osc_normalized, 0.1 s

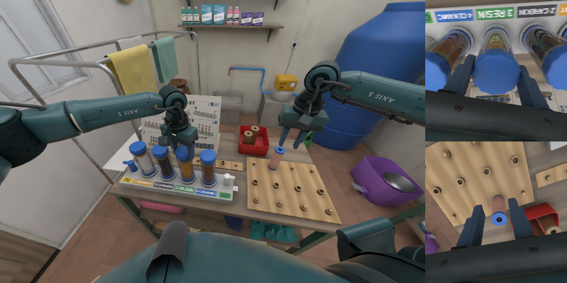R 390 -340 245, 0 1 -100, 49 87 1, 34. L 477 6 186, 0 0 -100, 62 78 -1, 57. Base. Head -13 42. Camera 110 -18 562, 73 -17 -67, -22 -98 0

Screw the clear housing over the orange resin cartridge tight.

[0.000, 0.000, 0.000, 0.000, 0.000, 0.000, 0.38, 0.000, 0.000, 0.000, 0.000, 0.000, 0.305, -0.29, 0.000, 0.000, 0.000, 0.000, 0.000]
